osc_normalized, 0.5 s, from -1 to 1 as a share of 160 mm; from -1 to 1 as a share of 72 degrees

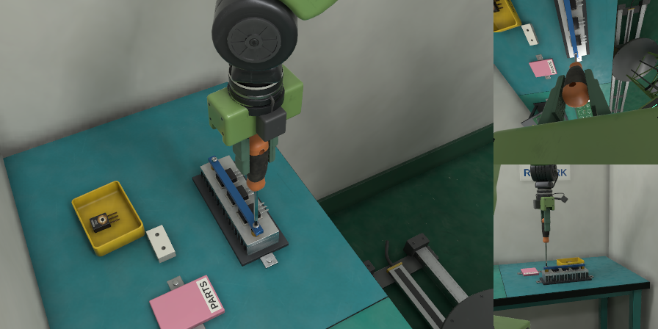R 698 69 217, 0 -1 -100, -74 -67 0, 31. Base. Camera 625 533 769, 12 -64 -76, -99 -17 -1

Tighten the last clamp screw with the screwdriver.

[-0.012, -0.002, 0.000, -0.002, 0.000, -0.582, 0.97, 0.000, 0.000, 0.000]
